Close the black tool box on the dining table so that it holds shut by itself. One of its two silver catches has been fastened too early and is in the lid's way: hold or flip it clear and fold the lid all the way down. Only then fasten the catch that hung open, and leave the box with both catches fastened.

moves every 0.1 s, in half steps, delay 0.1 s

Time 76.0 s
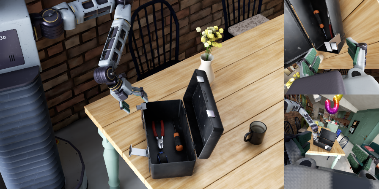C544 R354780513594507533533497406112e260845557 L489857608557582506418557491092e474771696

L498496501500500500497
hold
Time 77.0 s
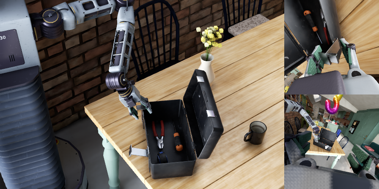C544 R354780513594507533533497406112e260844557 L495870608547588505412547490060e475772694

L509536503497500514500
L502516503499500503500
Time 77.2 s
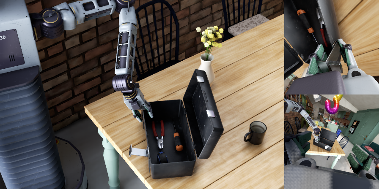C544 R353780513594507533533497406112e260844557 L498876608538592504408538491045e476772693

L505518504502498482500
L508518505503498465500
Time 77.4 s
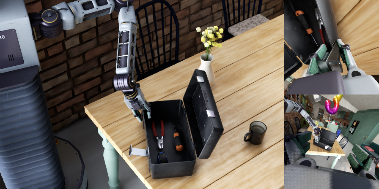C544 R352780513594506533533497406112e260844557 L498876608537593504408538491041e476772694

L507516503505498456500
L507514503504498459500
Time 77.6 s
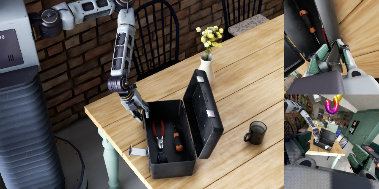C544 R352780513594506533533497406112e260844557 L496875608549587505413549491039e476773692

L505512504503498472500
R507496503 L504508502
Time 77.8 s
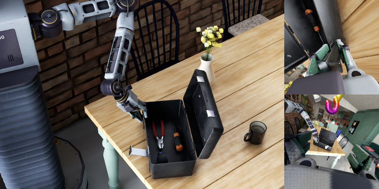C544 R352780513594506533533497406112e260844557 L496875608558581505419558492038e478774689

L505508504501498494500
hold
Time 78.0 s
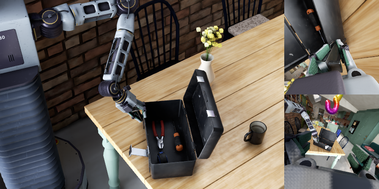C544 R353780513594506533533497406112e260844557 L495875608561579506422562492037e479775687

L508508505501498494504
R501498502
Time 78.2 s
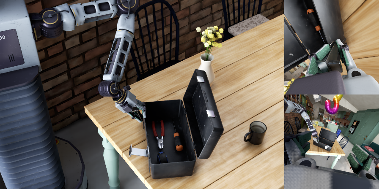C544 R353780513594506533533497406112e260844557 L495875608562578506422562492036e479775687

L508508505501498497500
hold
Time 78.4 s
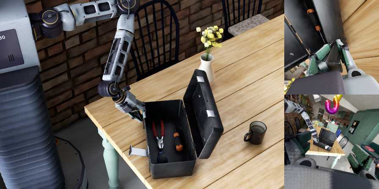C544 R353780513594506533533497406112e260844557 L495875608562578506422563492036e479775687

hold
L504500502501498497520
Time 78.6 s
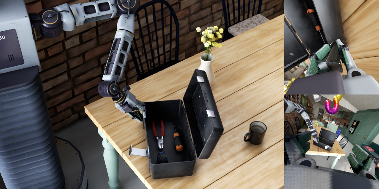C544 R353780513594506533533497406112e260844557 L495875608562578506422562492036e479775687

L498492501501498497535
L486472493
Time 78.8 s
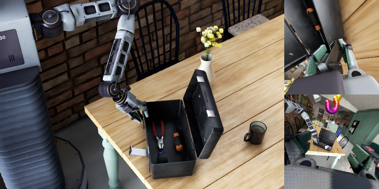C544 R354780513594507533533497406112e260844557 L496876608562578507423563492059e479776687

L476456485500500500516
L466438470
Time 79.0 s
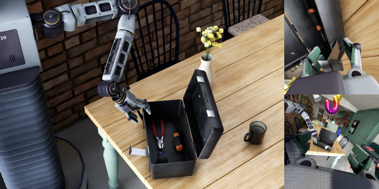C544 R354780513594507533533497406112e260844557 L494873607563578507423563492080e479775687

L462424456498500501504
L471410445498502504500
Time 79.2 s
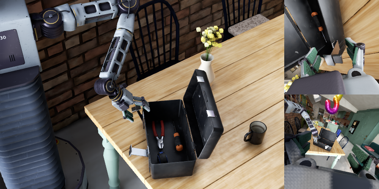C544 R354780513594507533533497406112e260844557 L491866603562578506422563492089e479775687

L493404445496504505500
L523404451493504504500e501500504
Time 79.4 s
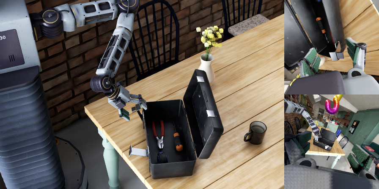C544 R354780513594507533533497406112e260844557 L488857597561579505421561492090e479775685

L551410462493504504500e498498511
L575422475494502502500e495498515
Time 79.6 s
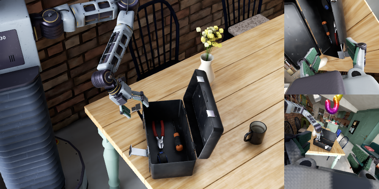C544 R354780513594507533533497406112e260844557 L492848592560580502420560492090e479775686

R495496503 L591432486496502501500e494496516
L598442493496504501500
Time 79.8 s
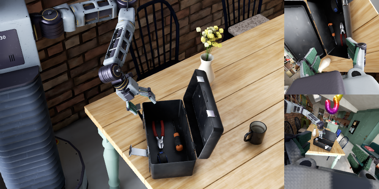C544 R354780513594507533533497406112e260844557 L500840590559581500420559491090e478774688

L601444494494504499500
L601444494494502499500
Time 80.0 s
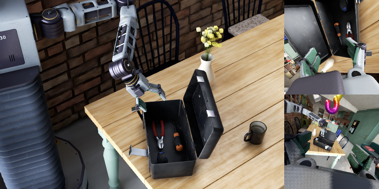C544 R354780513594507533533497406112e260844557 L508836589558581499419558492090e477774690

L601444494496502498500
L601444494496504498500
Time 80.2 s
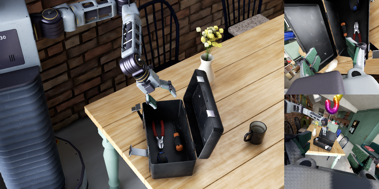C544 R354780513594507533533497406112e260844557 L519830589558581497419558491090e477774691

L599446495494504499497
L602456495
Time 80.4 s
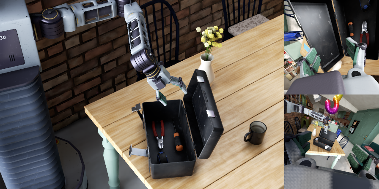C544 R354780513594507533533497406112e260844557 L533823587558581495419558492090e477774690

L603472497496502498500
L598506500496502498500
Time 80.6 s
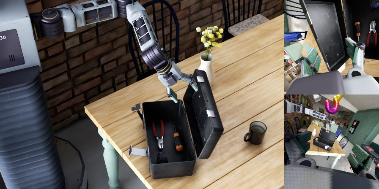C544 R354780513594507533533497406112e260844557 L544819587558581494418557491087e478774688

L586534504
L560544504
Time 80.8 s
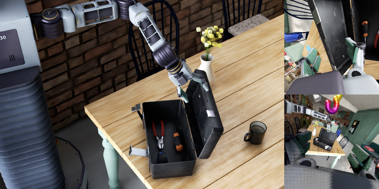C544 R354780513594507533533497406112e260844557 L555821587558581492418557491087e480774685

L534536504
L512520504
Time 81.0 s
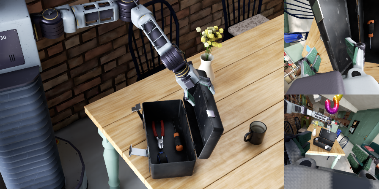C544 R354780513594507533533497406112e260844557 L561826587558581492418557491087e480775682

hold
L496498501
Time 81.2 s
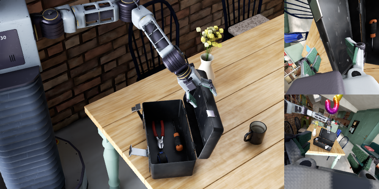C544 R354780513594507533533497406112e260844557 L562828587558581492419557491087e481775682

hold
R498498501
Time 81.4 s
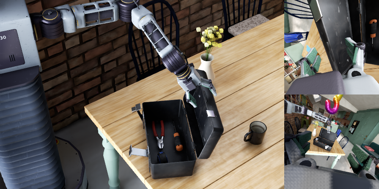C544 R353780513594507533533497406112e260844557 L562828587558581492419558491087e481775682

hold
L504506502
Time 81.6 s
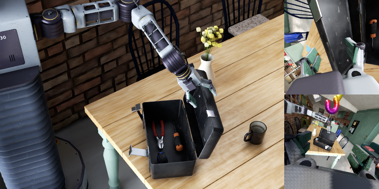C544 R354780513594507533533497406112e260844557 L562828587558581492419558491087e481775682

L515522505
L525540505
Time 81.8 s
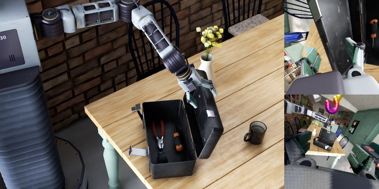C544 R354780513594507533533497406112e260844557 L563830588558581492419558491087e481775682

L532550505
L524542504500502500500
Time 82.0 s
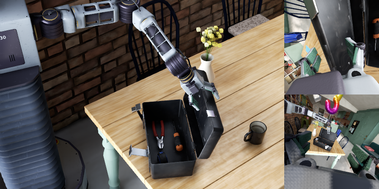C544 R354780513594507533533497406112e260844557 L566835588558581492419558491087e481775680

L501528502
L478504500500500500497
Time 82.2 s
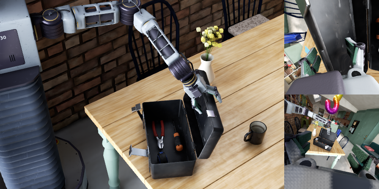C544 R354780513594507533533497406112e260844557 L569840588558581492418557492087e482776678

L464486500
L456474498500500500497
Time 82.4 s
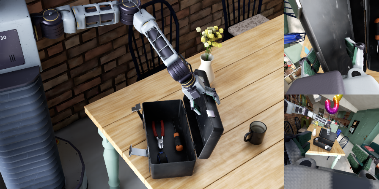C544 R354780513594507533533497406112e260844557 L566840588558581492419557492084e482776679

L447470496
L439470494500500500495
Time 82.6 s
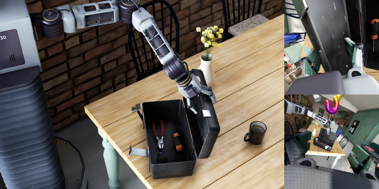C544 R354780513594507533533497406112e260844557 L563838588558581492419558492083e481776681

L428470492
L418476491501500502500
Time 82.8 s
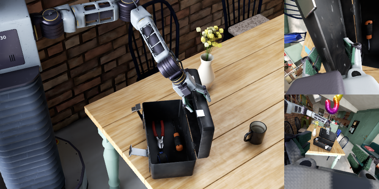C544 R354780513594507533533497406112e260844557 L555834587558581492419558491078e480775683

Re505498497 L412480490e497504509
L409490492503498501500
